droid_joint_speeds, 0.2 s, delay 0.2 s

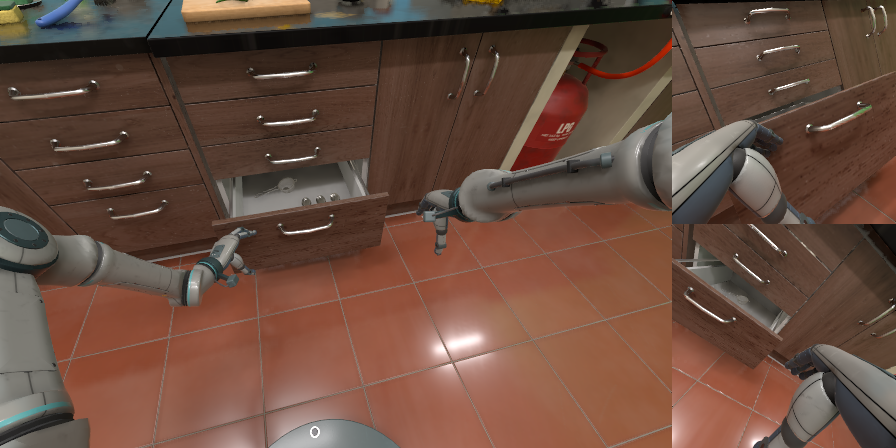R joints 152 8 6 111 -13 -6 2, 576 -165 324, 0 0 -100, 98 20 0, 93, tips 15 -10 122, 21 103 119, 4 105 123, -13 105 119, -28 101 98. L joints 110 43 9 97 145 -53 -150, 604 290 149, 47 -36 -81, -88 -14 -45, 93, tips 15 10 122, 21 -103 119, 4 -105 123, -11 -102 121, -29 -102 98. Torso joints 342. Camera 129 7 811, 67 6 -74, 9 -100 0

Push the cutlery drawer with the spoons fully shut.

[0.00, 0.00, 0.00, 0.00, 0.00, 0.00, 0.00, 0.00, 0.000, 0.000, 0.000, 0.000, 0.000, 0.000, 0.000, 0.000, 0.000, 0.000, 0.000, 0.000, 0.000, 0.000, 0.000, -0.36, -0.40, 0.15, -0.94, 0.02, 0.55, 0.26, 0.00, 0.000, 0.000, 0.000, 0.000, 0.000, 0.000, 0.000, 0.000, 0.000, 0.001, -0.013, -0.006, -0.001, 0.009, 0.006, 0.000]
